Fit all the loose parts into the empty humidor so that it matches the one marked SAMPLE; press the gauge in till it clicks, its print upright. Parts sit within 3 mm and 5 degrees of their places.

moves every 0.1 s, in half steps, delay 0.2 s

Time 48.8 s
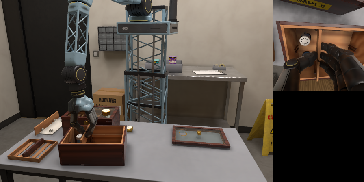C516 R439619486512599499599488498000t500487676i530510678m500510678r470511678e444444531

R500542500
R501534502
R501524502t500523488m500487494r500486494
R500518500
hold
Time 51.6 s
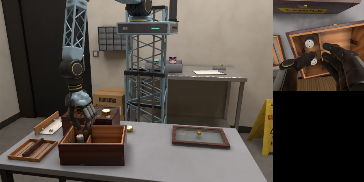C516 R433612490511599496596488474018t500478676i530520678m500520678r470520678e442437533

R448496541500566500500
R448496541500566500500
R449496538500566500500
R447496539500566500500
R449496538500566500500
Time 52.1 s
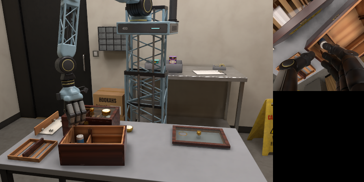C516 R419610500507599490564487424019t500478676i530520678m500520678r470520678e434433540

R450496540500566500500e482490519
R450496540499566498500e483494516
R449496538500566500500e483494516
R449496538500566500500e485494515
R450496540500566500500
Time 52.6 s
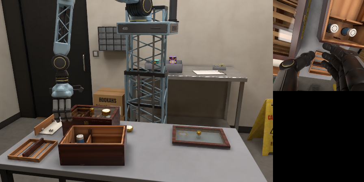C516 R405609511501599487507487401019t500478676i530520678m500520678r470520678e428430546

R450494540500566500500
R449494538500564500500
R449496538500564500500
R450496536499566503500
R448494536499566503500
